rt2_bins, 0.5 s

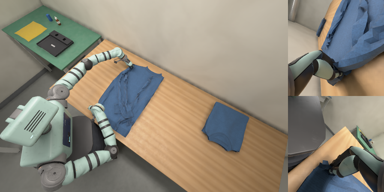R 221 177 27, -1 2 -100, -68 73 2, 0, tips 12 29 105, 18 40 105, 4 42 107. L 604 554 28, 22 14 -97, -67 74 -5, 0, tips 13 -32 105, 18 -42 105, 3 -38 105. Base. Camera 532 -246 1048, 11 42 -90, 97 -23 1

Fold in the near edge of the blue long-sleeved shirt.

0 135 120 147 128 128 128 255 128 128 128 128 128 128 128 128 128 137 120 148 128 128 128 255 128 128 128 128 128 128 128 128 128 128 128 128
